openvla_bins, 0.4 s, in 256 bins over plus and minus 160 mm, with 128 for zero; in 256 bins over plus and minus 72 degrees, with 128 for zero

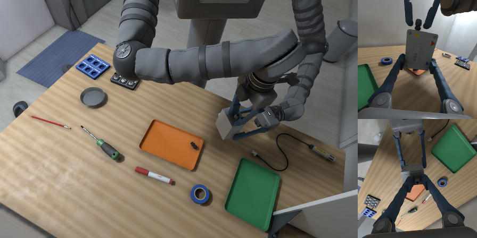R 178 -10 648, -9 49 87, 36 83 -43, 25. L 187 24 748, -94 24 -25, -33 -83 45, 69. Camera 1517, 10 -50 -86

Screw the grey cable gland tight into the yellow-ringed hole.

128 128 128 128 128 128 29 128 128 128 128 128 128 121
